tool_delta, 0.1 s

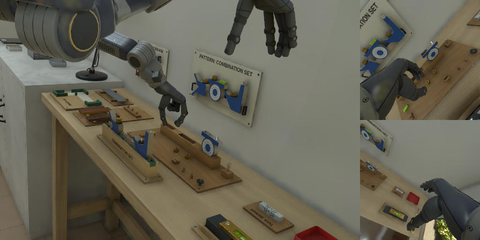R 150 92 680, 0 100 0, 83 0 56, 96, tips 15 -12 123, 21 106 124, 4 106 125, -13 107 122, -28 104 102. L 21 413 1097, 0 100 -1, -96 0 -29, 26, tips 15 -26 124, 24 -68 126, 6 -67 125, -10 -40 66, -21 -39 60. Base. Camera 534, 4 34 94, 99 -12 0

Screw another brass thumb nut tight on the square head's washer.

R499500501500500500500 L507483512501500456501t500500500i500500500m500500500r500500500l500500500 B500500500
